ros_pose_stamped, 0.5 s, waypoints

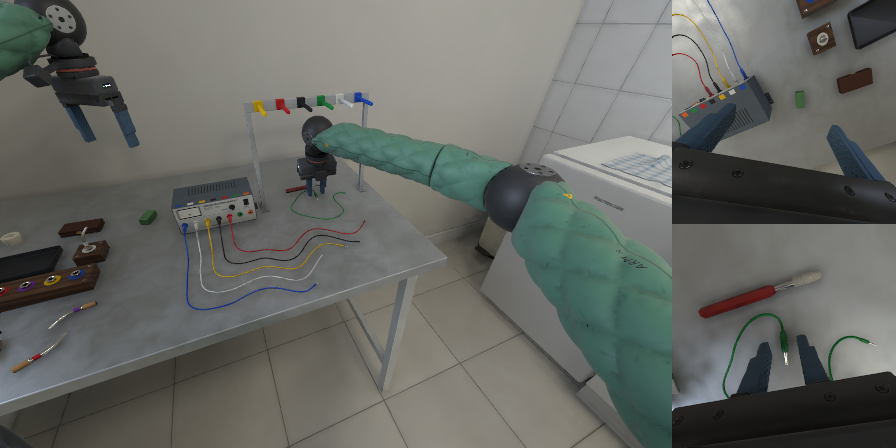R 892 299 22, 19 13 -97, 59 -81 1, 32. L 593 662 259, 0 0 -100, 0 100 0, 110. Camera 146 31 465, 78 21 -59, 26 -97 0
right_pose: {position: {x: 0.8919, y: 0.2991, z: 0.0224}, orientation: {x: -0.944, y: -0.309, z: -0.112, w: 0.034}}
right_gripper: {position: 0.0315}
left_pose: {position: {x: 0.5932, y: 0.6618, z: 0.2593}, orientation: {x: 0.001, y: -1.000, z: 0.000, w: 0.001}}
left_gripper: {position: 0.1100}

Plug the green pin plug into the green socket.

right_pose: {position: {x: 0.9030, y: 0.3063, z: 0.0193}, orientation: {x: -0.953, y: -0.286, z: -0.093, w: 0.030}}
left_pose: {position: {x: 0.5929, y: 0.6618, z: 0.2595}, orientation: {x: 0.001, y: -1.000, z: 0.000, w: 0.000}}
